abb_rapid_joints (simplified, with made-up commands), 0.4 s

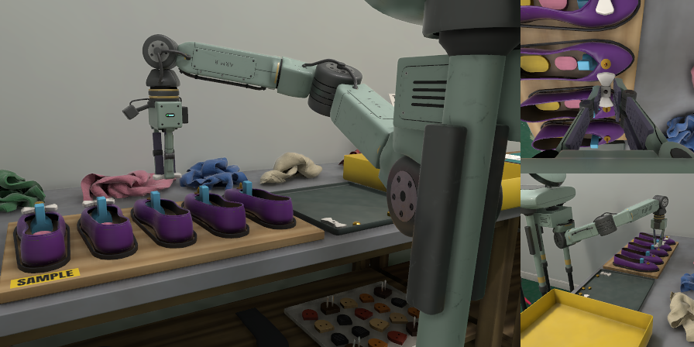R joints 18 112 -84 78 -70 100 -26, 744 229 949, 0 -1 -100, 100 -1 0, 20. Torso joints 571. Base. Camera -140 474 1131, 86 -46 -21, -47 -88 1
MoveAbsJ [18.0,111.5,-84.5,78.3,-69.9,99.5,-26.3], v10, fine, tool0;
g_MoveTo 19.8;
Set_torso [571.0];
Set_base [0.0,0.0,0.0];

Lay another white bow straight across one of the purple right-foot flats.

MoveAbsJ [18.2,110.4,-85.2,79.7,-70.8,98.2,-26.3], v40, fine, tool0;
g_MoveTo 15.8;
